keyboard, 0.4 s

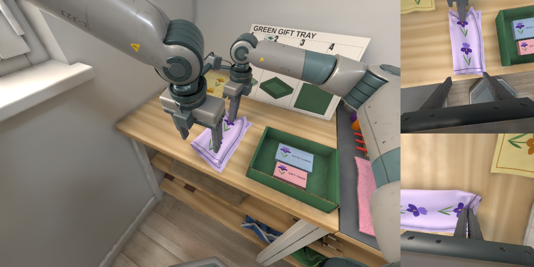R 129 434 522, 0 100 0, 57 0 82, 5. L 1 346 317, 12 97 21, 88 0 -48, 90. Base. Head -10 45. Camera 448, 0 71 71, 100 0 0

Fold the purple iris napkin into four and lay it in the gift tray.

R> a2 r4 s3 x5
